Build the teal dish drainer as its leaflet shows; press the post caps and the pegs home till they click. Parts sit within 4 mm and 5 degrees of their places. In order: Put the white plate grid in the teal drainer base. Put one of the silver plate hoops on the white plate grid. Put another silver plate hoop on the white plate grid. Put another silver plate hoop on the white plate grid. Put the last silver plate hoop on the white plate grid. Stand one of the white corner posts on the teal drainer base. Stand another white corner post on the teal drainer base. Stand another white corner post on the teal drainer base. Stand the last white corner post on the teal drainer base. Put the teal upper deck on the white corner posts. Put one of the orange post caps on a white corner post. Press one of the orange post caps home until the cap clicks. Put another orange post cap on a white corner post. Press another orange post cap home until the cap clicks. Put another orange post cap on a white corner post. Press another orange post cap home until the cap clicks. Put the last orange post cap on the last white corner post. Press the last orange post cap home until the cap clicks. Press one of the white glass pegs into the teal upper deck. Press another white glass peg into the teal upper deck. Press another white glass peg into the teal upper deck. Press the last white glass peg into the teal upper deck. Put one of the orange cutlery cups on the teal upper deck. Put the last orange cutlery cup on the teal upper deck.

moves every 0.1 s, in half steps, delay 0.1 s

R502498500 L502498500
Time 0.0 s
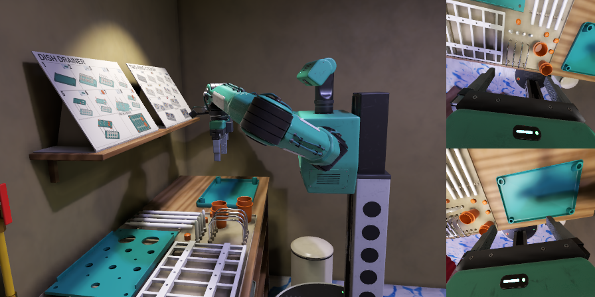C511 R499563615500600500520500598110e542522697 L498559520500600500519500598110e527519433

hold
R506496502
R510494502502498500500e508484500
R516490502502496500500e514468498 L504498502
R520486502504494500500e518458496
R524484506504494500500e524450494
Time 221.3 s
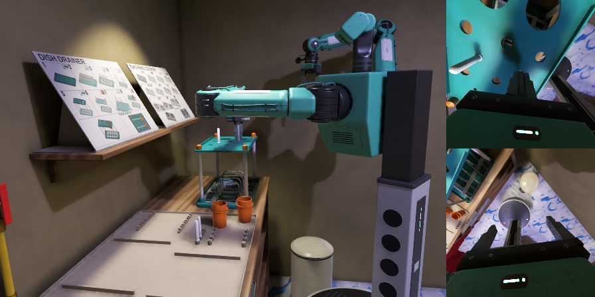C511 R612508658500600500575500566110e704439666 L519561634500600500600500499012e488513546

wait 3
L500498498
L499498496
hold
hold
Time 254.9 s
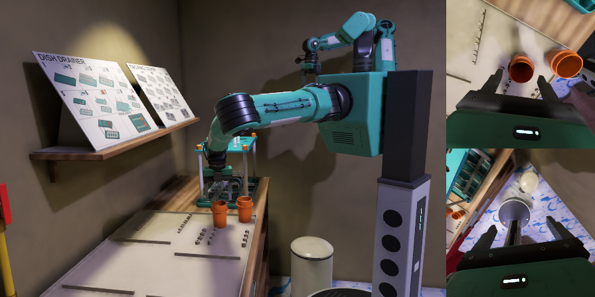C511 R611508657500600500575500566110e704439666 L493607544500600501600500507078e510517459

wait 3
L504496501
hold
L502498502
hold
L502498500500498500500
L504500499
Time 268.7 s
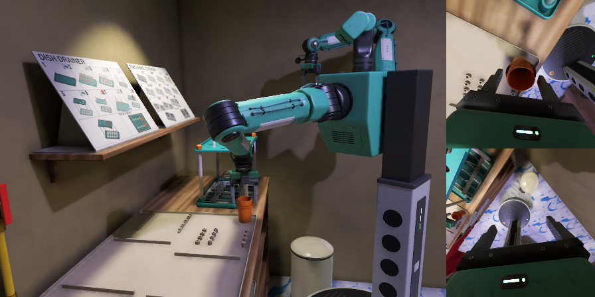C511 R611508658500600500575500566110e704439666 L519614554500600500600500507078e502523470

hold
hold
L502498500500500500477
hold
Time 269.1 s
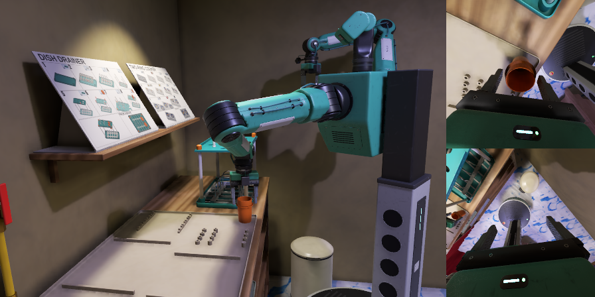C511 R611508657500600500575500566110e704439666 L519615554500600500600500507078e502523471

hold
hold
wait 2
L502478500
L502456502
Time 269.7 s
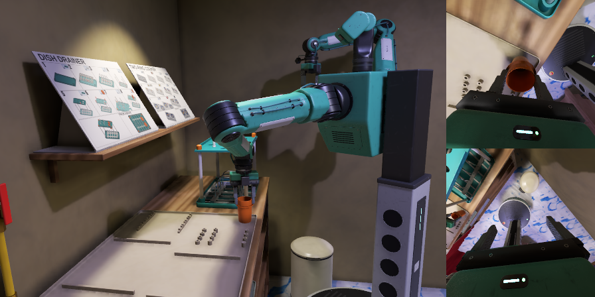C511 R611508657500600500575500566110e704439666 L519615554500600500600500507058e502523471

L503438504
L501426506500498500500
L499408515500496500500
L496394521500494500500
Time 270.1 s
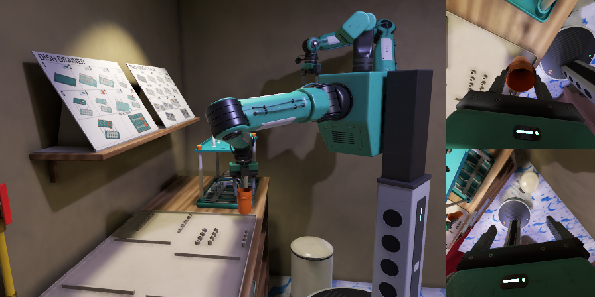C511 R611508657500600500575500566110e704439666 L519604555500600500600500508058e504520468

L495388527500494500500
L497388533500494500500e482484522
L497390537500492500500e474484534
L498390539500492500500e474482542
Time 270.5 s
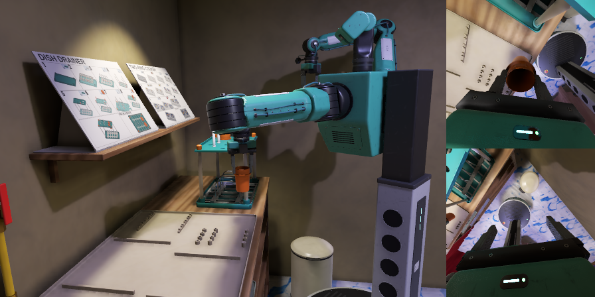C511 R611508657500600500575500566110e704438666 L518581560500600501599500512058e503518469

L498392541500492500500e473482550
L499394547500492500500e468476562
L502398553500492500500e466472572
L506398558500492500500e465468580
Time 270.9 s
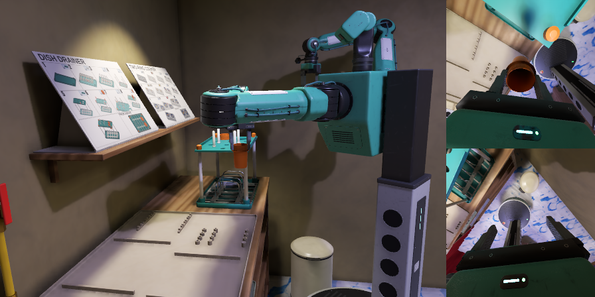C511 R611508657500600500575500566110e704438666 L517559569500600501598500518058e497513478

L507406564500490500500e469462588
L511412573500490500500
L513422583500492500500
L516430589500492500500
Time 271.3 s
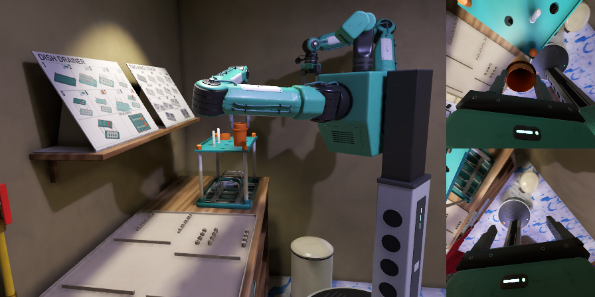C511 R611508657500600500575500566110e704439666 L518539582500600500597500524058e491506496

L518442596500490500500
L519452602500490500500
L518464607500490502500
L516474607502490502500e507470607
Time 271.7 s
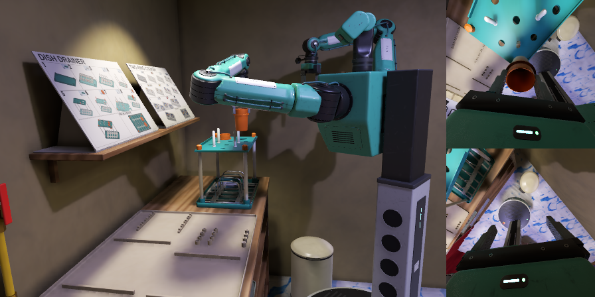C511 R611508658500600500575500566110e704439666 L521527602500600499595500530058e488498519

L514484609502492502500e513474605
L510494610502492500500e519480606
L509506613502490500500
L505514613502490502500
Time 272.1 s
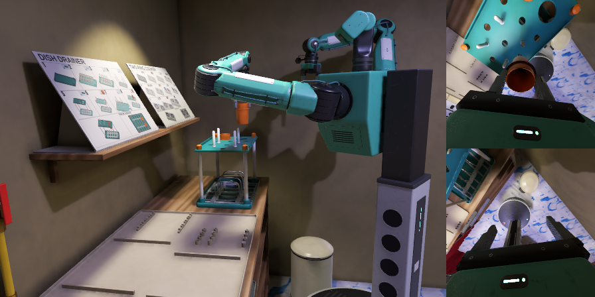C511 R612508658500600500575500566110e704438666 L524523625500600499593500536058e490492542

L502524610500490502500
L501534606500490502500
L500546600502490500500
L496556593502492500500
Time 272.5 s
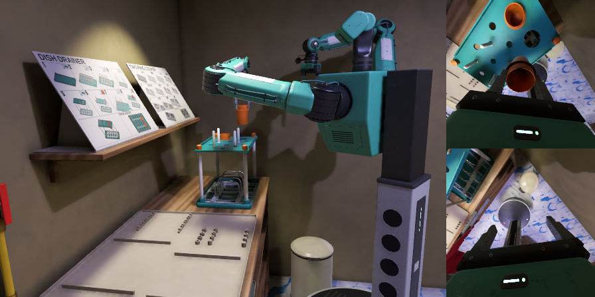C511 R612508658500600500575500566110e704438666 L524527649500600499590501544058e496493563

L494562571502492502500e526524558
L497564544
L498552519
L498536502
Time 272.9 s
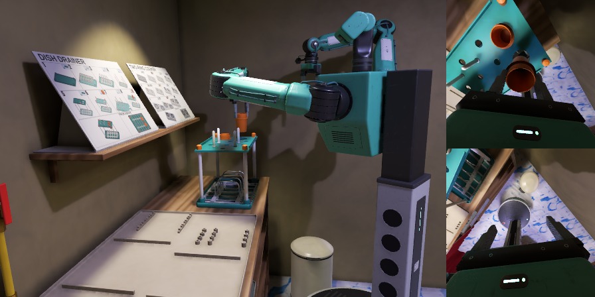C511 R612508658500600500575500566110e704439666 L524540665500600499588500548058e502498575

L499516496
L499506496
hold
L502500498
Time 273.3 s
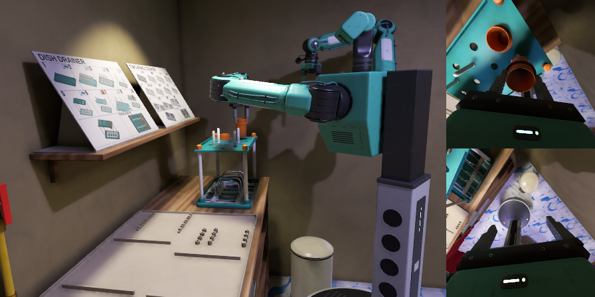C511 R612508658500600500575500566110e704439666 L524545665500600500588500548058e501500576

hold
hold
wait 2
L499498496
L499498494
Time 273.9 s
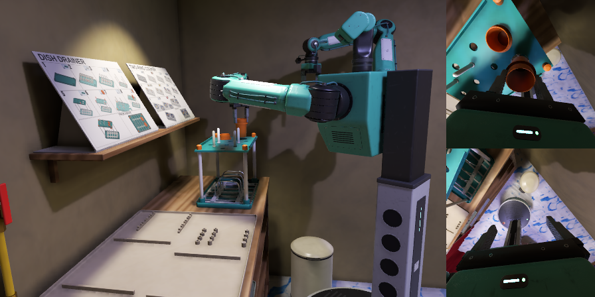C511 R612508658500600500575500566110e704439666 L524545666500600500588500548058e501501576

hold
hold
hold
L500520498
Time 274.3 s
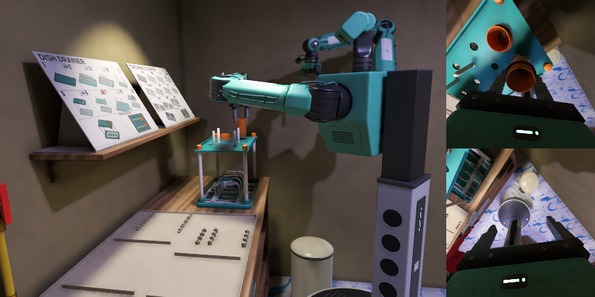C511 R612508658500600500575500566110e704439666 L524545665500600500588500548058e501501575

L500542498498500498500
L501562496
L502566498e499528504
L501560496e499524504
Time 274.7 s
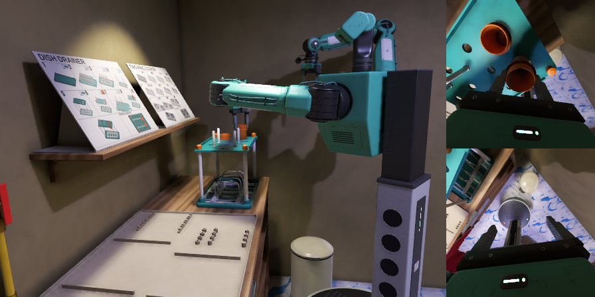C511 R612508658500600500575500566110e704439666 L524555665501600499588500548058e501505575

L501548496
L501536496
L499524496
L500510498
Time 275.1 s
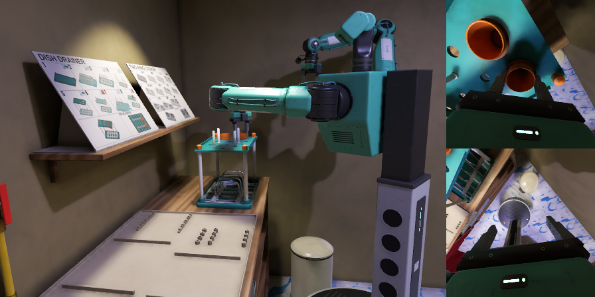C511 R612508658500600500575500566110e704439666 L523564665501600499588500548058e500510575

hold
hold
hold
L502500498500500502520
hold
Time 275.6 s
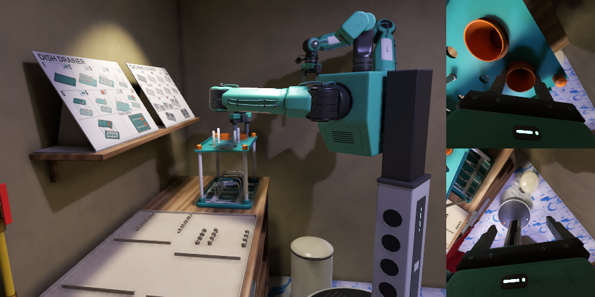C511 R612508658500600500575500566110e704439666 L523565665501600499588500548058e500510575

hold
hold
L500490498
L500472498
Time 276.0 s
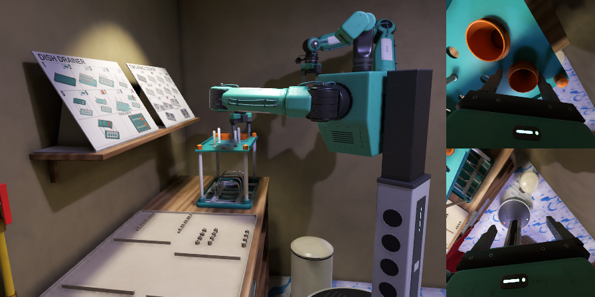C511 R612508658500600500575500566110e704439666 L523565665500600499588500548078e500510575

L502452498
L504442497
L513440495
L531442494
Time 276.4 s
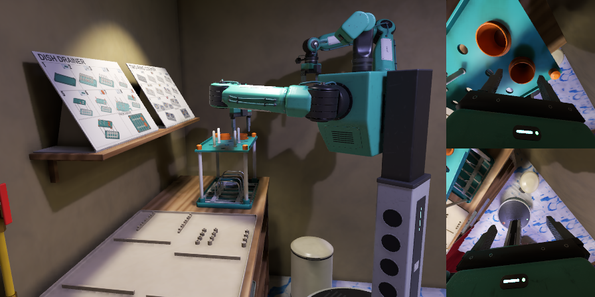C511 R612508658500600500575500566110e704439666 L524556665500600499588500548078e500507575

L557452488e510472510
L582462483e513472516
L598472480
L604476479
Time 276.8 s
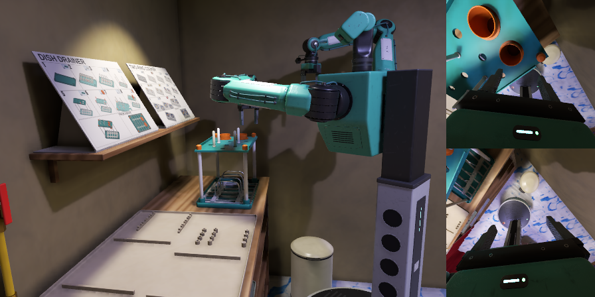C511 R612508658500600500575500566110e704438666 L537547663500600499588501548078e502501577

L596482479
L584486481
L562490485
L541492490
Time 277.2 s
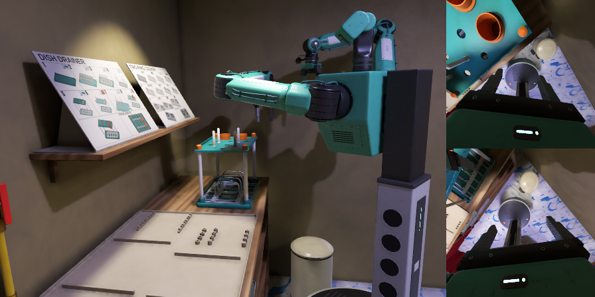C511 R612508658500600500575500566110e704438666 L556544659499600499588501548078e505498581

L523494493
L511496496
hold
hold
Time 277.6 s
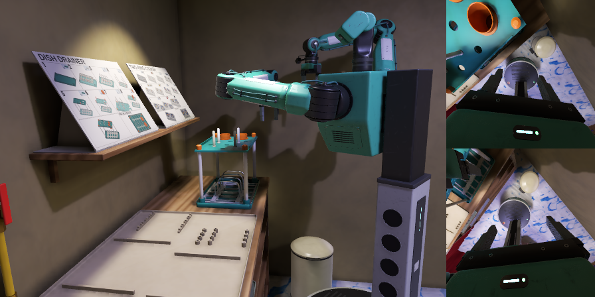C511 R612508658500600500575500566110e704438666 L560543658500600499588501548078e507498583

hold
hold
hold
hold
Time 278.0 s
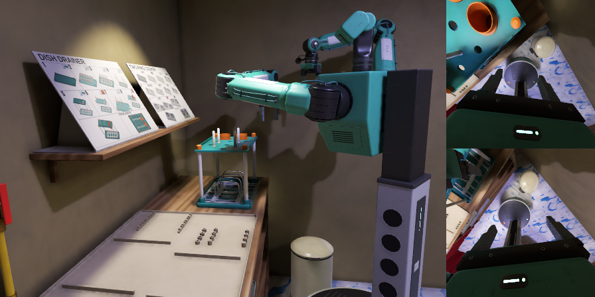C511 R612508658500600500575500566110e704438666 L560543658500600499588501548078e507498583

hold
hold
hold
hold
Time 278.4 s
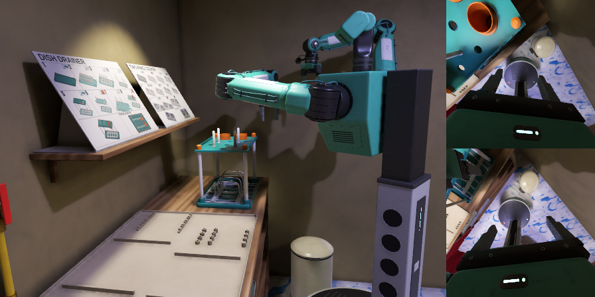C511 R612508658500600500575500566110e704438666 L560543658500600499588501548078e507498583

done
